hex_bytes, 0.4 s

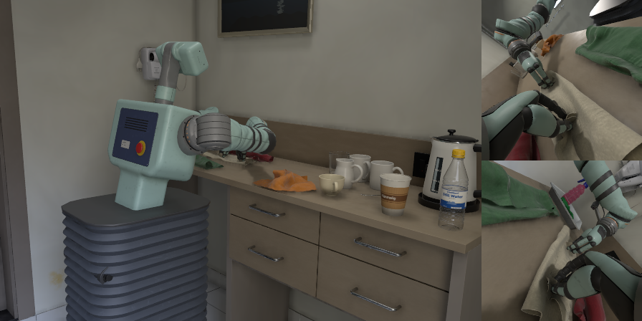R 15 405 2019, 8 98 21, -61 -12 78, 0, tips 13 36 105, 17 49 105, 3 44 106. L -78 406 2135, 0 100 0, -67 0 74, 0, tips 15 -38 104, 18 -50 105, 3 -40 106. Base. Camera 1259, 0 20 98, 100 -2 0

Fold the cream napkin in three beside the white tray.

8238F78197DD7CF801FFF8008008008008008008008008008068F380280F7FF821FFF800800800800800800800800800800800800
